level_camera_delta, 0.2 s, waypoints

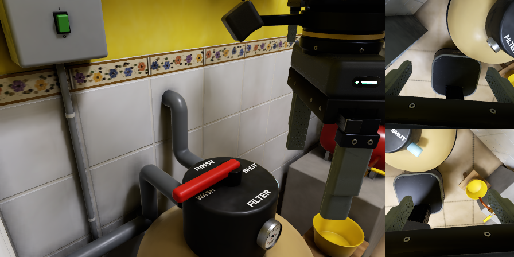R 255 84 685, 0 100 0, 7 0 100, 110. L 126 158 242, 0 100 0, 7 0 100, 110. Camera 1203, 0 42 91, 100 0 0

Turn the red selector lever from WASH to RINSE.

R500500500500500500460 L500500500
